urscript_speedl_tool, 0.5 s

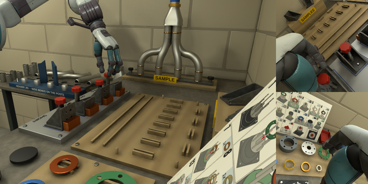R -344 -27 207, 0 100 0, 70 0 -71, 119, tips 21 -14 152, 30 130 154, 6 130 155. L -125 190 808, -1 100 0, -77 -1 64, 37, tips 21 -29 153, 34 -87 154, 9 -87 154. Base. Camera 295, 1 33 94, 100 -2 0

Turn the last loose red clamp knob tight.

speedl(in_tool([0.000, 0.000, 0.000, 0.00, 0.00, 0.00]), a=5) # right
rq_move(0) # right
set_thumb([0.000, 0.000, 0.000]) # right
set_index([0.000, 0.000, 0.000]) # right
set_middle([0.000, 0.000, 0.000]) # right
speedl(in_tool([-0.001, -0.001, 0.001, 0.00, -0.01, -1.41]), a=5) # left
rq_move(176) # left
set_thumb([0.000, 0.000, 0.000]) # left
set_index([0.000, 0.000, 0.000]) # left
set_middle([0.000, 0.000, 0.000]) # left
set_base([0.000, 0.000, 0.000])
